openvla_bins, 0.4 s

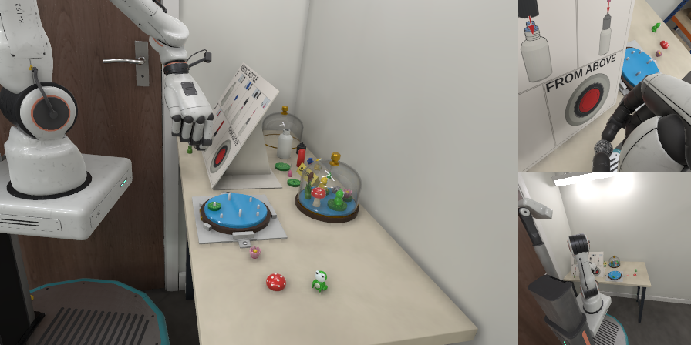R -183 -74 1024, -18 81 56, 58 55 -60, 7, tips 24 44 155, 25 83 157, 9 61 91, -14 58 82, -31 59 73. Base. Camera 1233, 9 -90 -42

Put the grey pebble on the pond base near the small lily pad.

139 150 71 145 80 154 0 128 128 128 128 128 128 128 130 126 127 129 127 128 129 127 128 128 128
